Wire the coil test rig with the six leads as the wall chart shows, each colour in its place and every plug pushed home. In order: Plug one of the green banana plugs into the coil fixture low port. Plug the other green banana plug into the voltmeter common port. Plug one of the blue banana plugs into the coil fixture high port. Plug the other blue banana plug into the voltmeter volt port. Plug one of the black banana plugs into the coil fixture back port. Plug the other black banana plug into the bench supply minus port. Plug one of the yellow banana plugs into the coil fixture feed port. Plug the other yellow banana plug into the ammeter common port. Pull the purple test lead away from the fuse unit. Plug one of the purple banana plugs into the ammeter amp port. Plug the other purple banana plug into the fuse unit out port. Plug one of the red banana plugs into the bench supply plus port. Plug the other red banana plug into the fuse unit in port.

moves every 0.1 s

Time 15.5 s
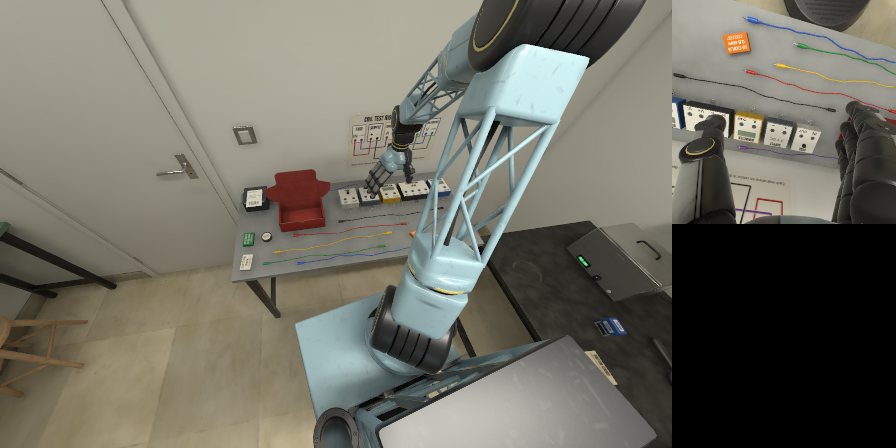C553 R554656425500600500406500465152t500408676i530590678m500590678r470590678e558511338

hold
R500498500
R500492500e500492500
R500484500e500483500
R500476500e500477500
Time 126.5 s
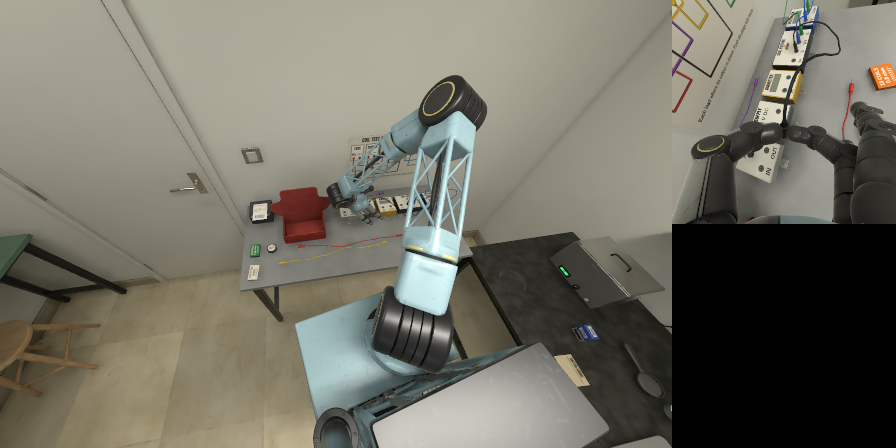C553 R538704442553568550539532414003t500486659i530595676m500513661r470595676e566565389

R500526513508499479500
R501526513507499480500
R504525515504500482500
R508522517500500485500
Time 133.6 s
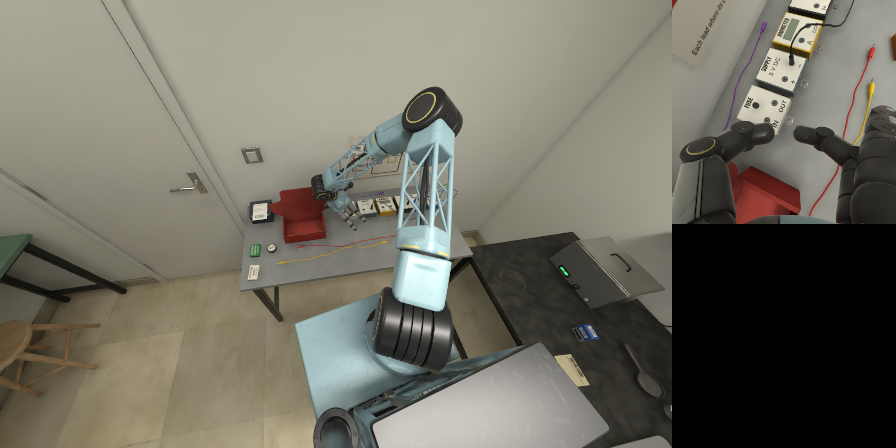C553 R511711442537585537550515414022t500476658i530616665m500522660r470624657e562570393

R462479471495500521500e529484485
R462483470495500521500e528489487
R462493467494501520500i500505496e525499492
R462501464493502519500i500505496e522509497
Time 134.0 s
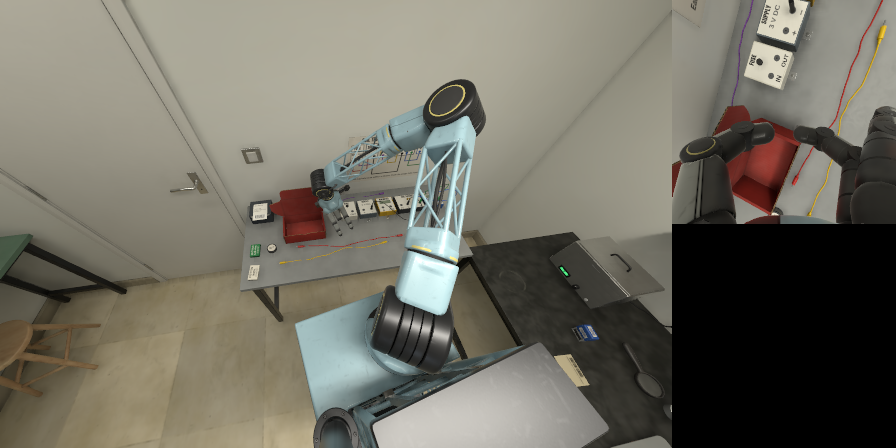C553 R495704429513594531544523413022t500476658i530619662m500522660r470624657e572566388

R462508461492504519500i500505496e519517501
R462511460492504518500i500504496e518522504
R461513459492504518500e517529507
R461514460492504518500i500503497
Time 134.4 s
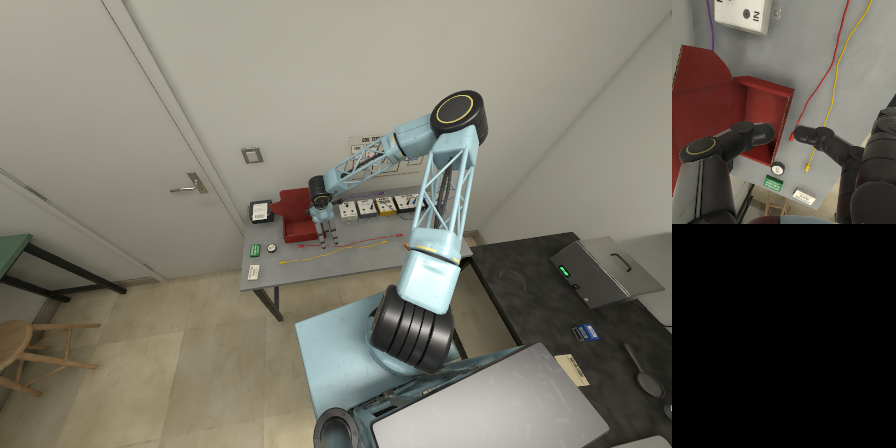C553 R479708413491597521534523409022t500476658i530621660m500522660r470624657e578573390

R461515461491504518500i500505496
R460516463491503517500
R457519466489503515500i500503497e504545513
R455523471487503513500e497550515
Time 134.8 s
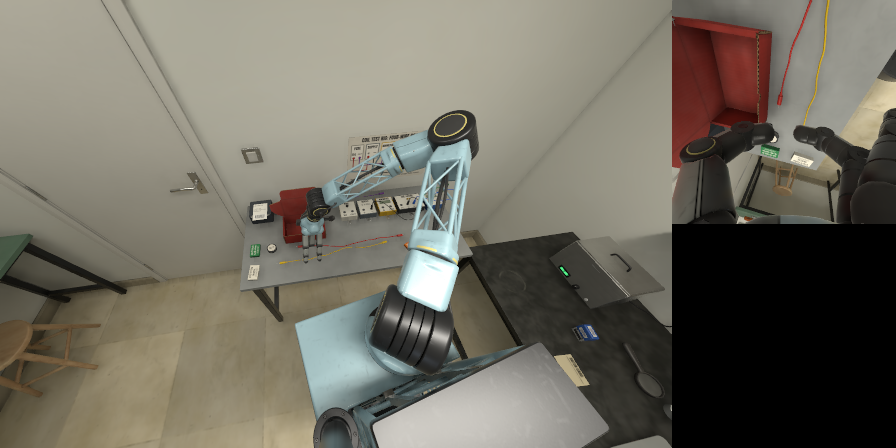C553 R463714398471595510524517405022t500476658i530625656m500522660r470624657e580588394

R454525475486502512500e491552515
R454526476485502511500e488553514
R455527477485502510500e483553513
R457528478486502509500e483553511
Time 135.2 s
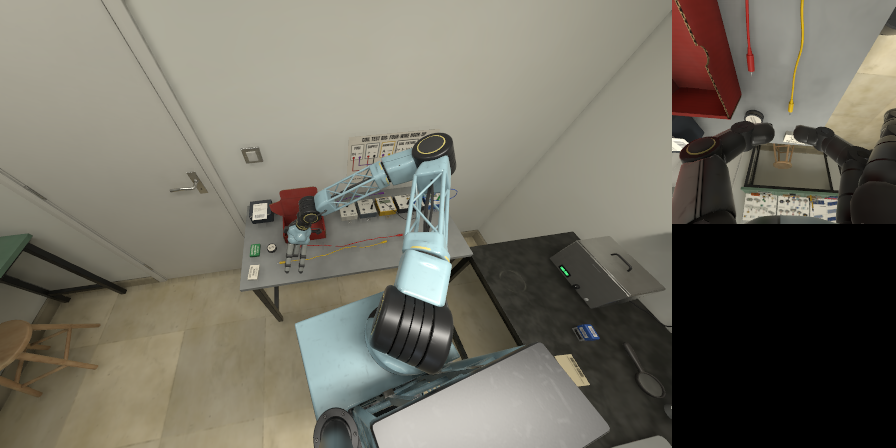C553 R444723387458590493519501402022t500476658i530625656m500522660r470624657e575607400

R465530482489501508500e486551508
R476530487492501506500
R488526493
R495519498
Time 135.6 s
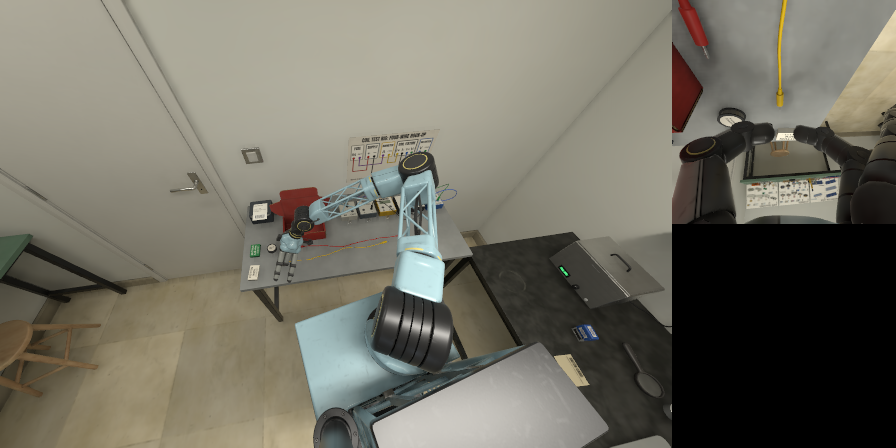C553 R433735382451586483519491402022t500476658i530625656m500522660r470624657e569624402

R499511500
hold
R501500500
hold
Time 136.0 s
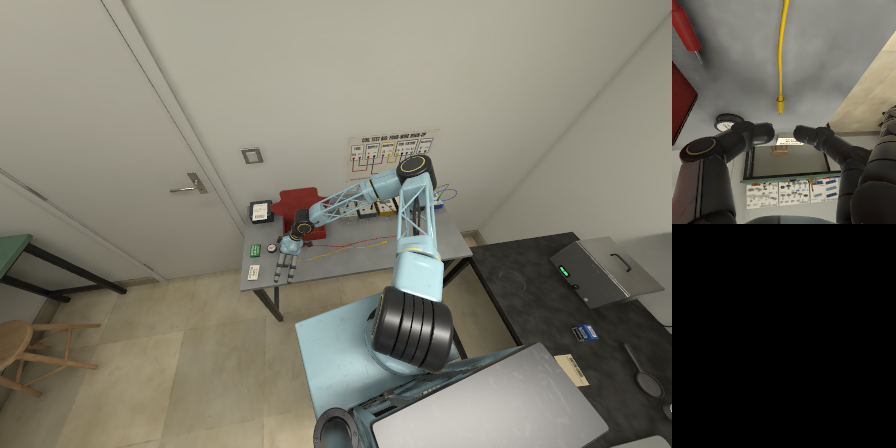C553 R433737382451585483519491402022t500476658i530625656m500522660r470624657e569626402

hold
R500503500
R500506500
R500511500
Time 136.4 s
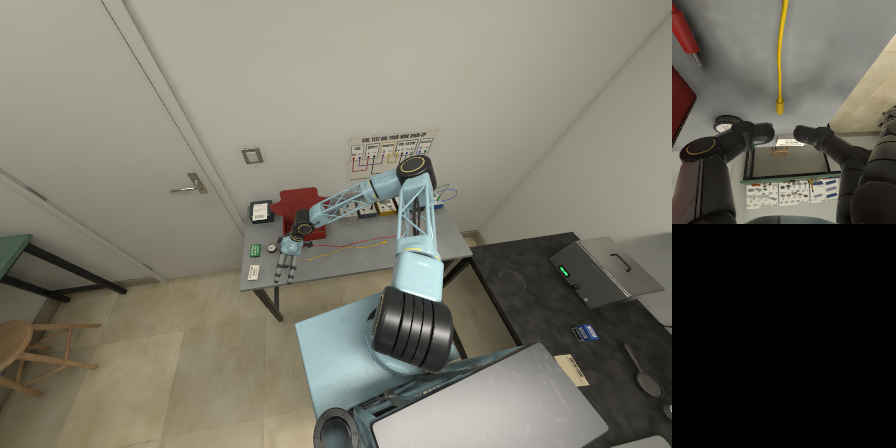C553 R433739382451585483518491402022t500476658i530625656m500522660r470624657e569627402

R499514501499500500500
R499516501
R500516501
R500513500e501512499
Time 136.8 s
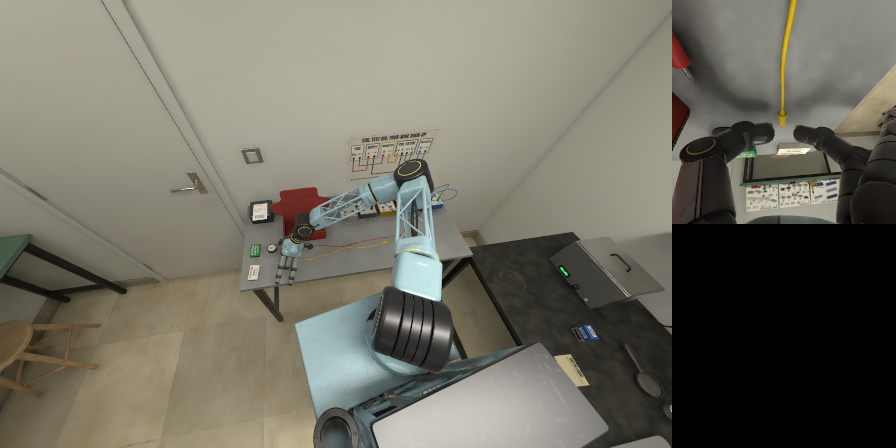C553 R433745382451585482518490402022t500476658i530625656m500522660r470624657e568631402

R500509500500501500500e501510499
hold
R500501500
hold
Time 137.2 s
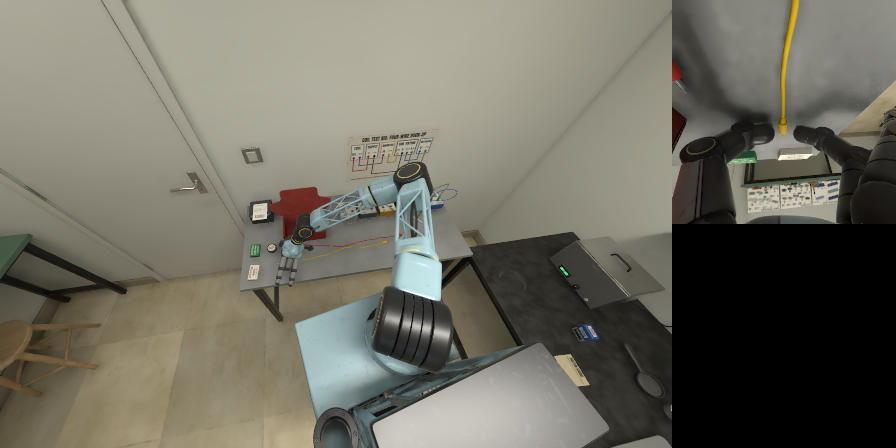C553 R433747382451585482518490402022t500476658i530625656m500522660r470624657e568633402

hold
hold
R500501500
R501503500
R501504500
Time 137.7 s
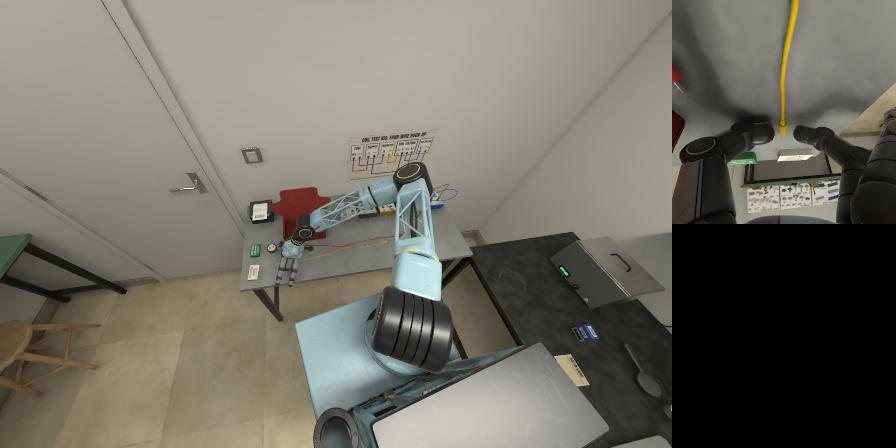C553 R433747382451585482518490402022t500476658i530625656m500522660r470624657e568634402

R500505501
R500505500
R500500500
Rt500499501
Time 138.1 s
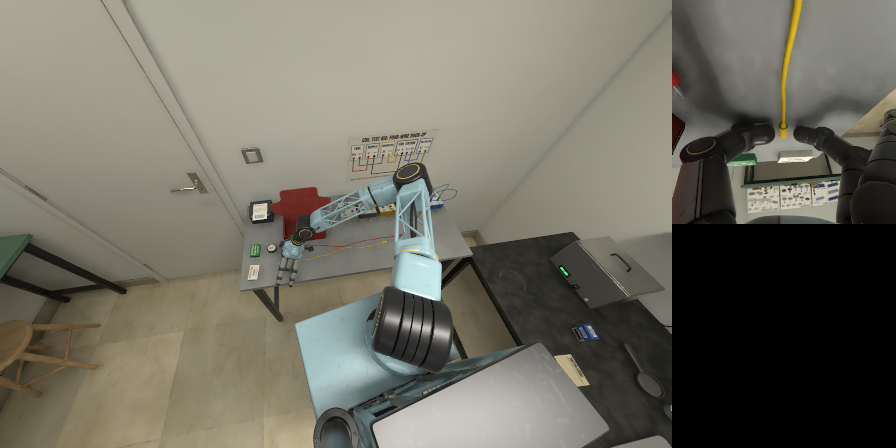C553 R433748382451585483518490402022t500477657i530625656m500522660r470624657e568634402

Rt500499501
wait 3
Rt500501500m500499500
Rt500504500m500495500
Rt500505500
Rm500495500
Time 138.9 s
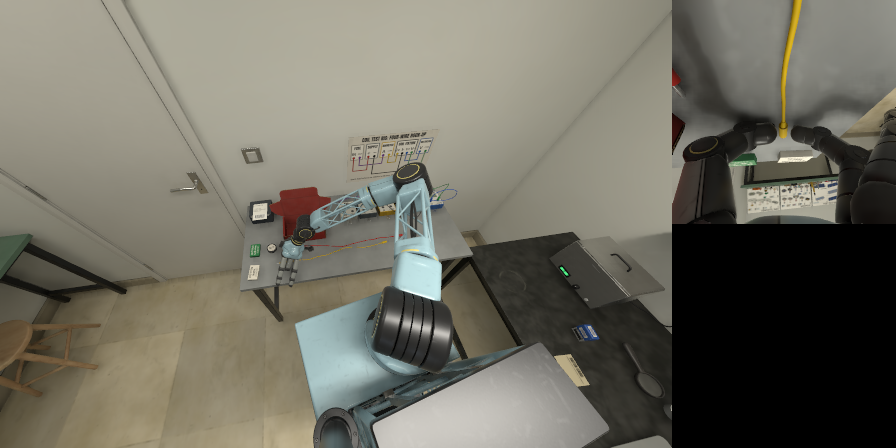C553 R433748382451585482518490402015t500480658i530625656m500518660r470624657e568634402

Rt500503500m500495500
Rt500503500m500495500
Rt500503500m500495500
Rt500504500m500495500
